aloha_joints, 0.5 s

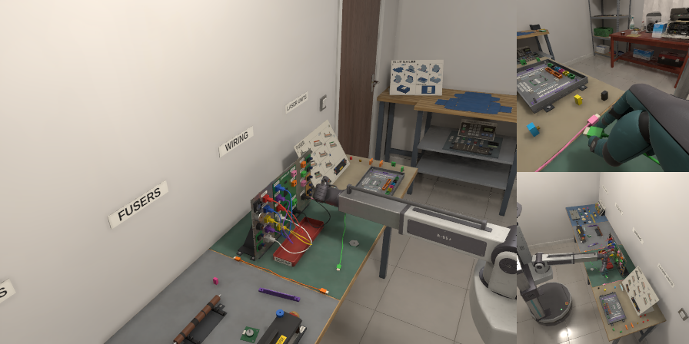R joints 19 87 238 -50 -102 158, 652 -393 921, 15 -63 -76, -98 -22 0, 0, tips 18 35 123, 16 61 122, 7 32 72, -8 29 65, -17 31 58. Torso joints 601. Base. Camera 400 1198 1964, 35 -81 -47, -93 -36 -6
[0.329, 1.520, 0.238, -0.878, -1.781, 2.758, 0.00, 0.018, 0.035, 0.123, 0.016, 0.061, 0.122, 0.007, 0.032, 0.072, -0.008, 0.029, 0.065, -0.017, 0.031, 0.058, 0.601, 0.000, 0.000, 0.000]

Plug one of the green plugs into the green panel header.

[0.293, 1.548, 0.215, -0.913, -1.685, 2.653, 0.00, 0.019, 0.045, 0.120, 0.017, 0.054, 0.121, 0.007, 0.032, 0.072, -0.008, 0.029, 0.064, -0.017, 0.031, 0.058, 0.601, 0.000, 0.000, 0.000]
